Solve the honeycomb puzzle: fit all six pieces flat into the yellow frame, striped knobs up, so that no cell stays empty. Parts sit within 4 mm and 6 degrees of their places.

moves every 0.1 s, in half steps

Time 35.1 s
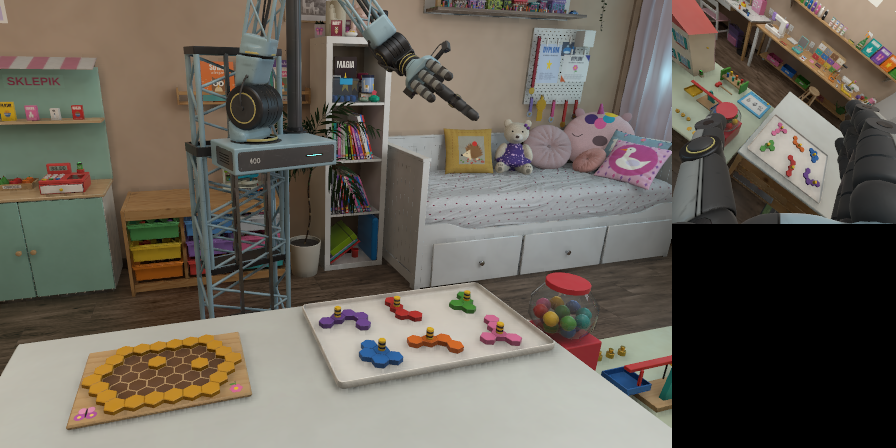C519 R573521549549542423435459436152t500408676i530590678m500590678r470590678e459410617

hold
Ri500503499r500503499
Ri500513494r500513494
Ri500520490r500520490
Ri500528482r500528482
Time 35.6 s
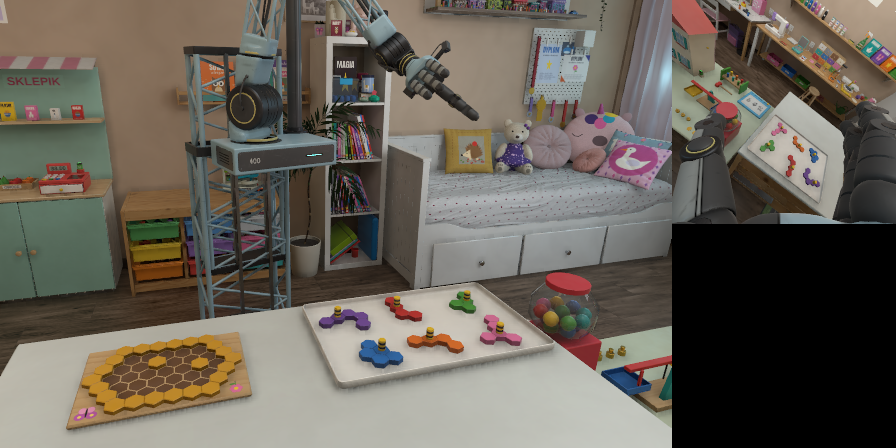C519 R573521549549542423434459436152t500408676i530605671m500590678r470605671e459410617

Ri500522485r500522485
Ri500515489r500515489
Ri500507494r500507494
hold
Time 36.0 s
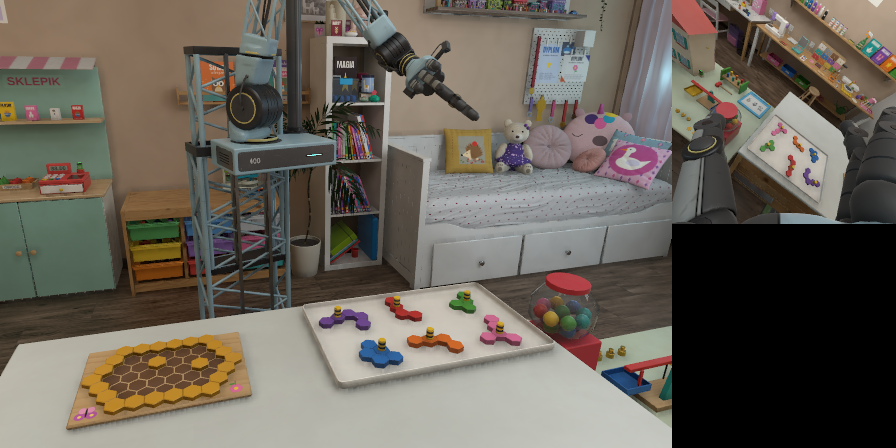C519 R573521549549542423434459436152t500407676i530623659m500590678r470623659e459410617

hold
R501502498501502498500t500504500m500497500
R501508494504506497500t500507500m500493500
R504516489506512497500t500510500m500490500
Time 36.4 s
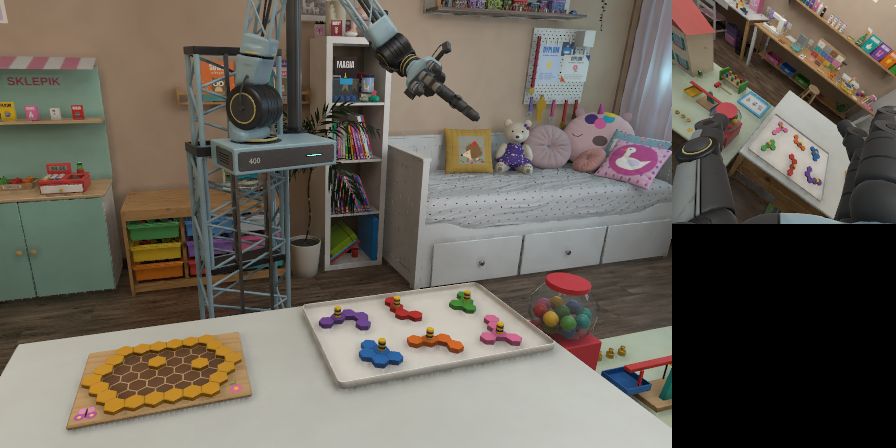C519 R573522549547542423432461438149t500413676i530620661m500585679r470620661e460410617

R505520482506516497500t500511500m500490500
R506524481507520495500t500510499m500490499
R507528479510522494500t500508499m500490499
R507532479510522494500t500506499m500489499
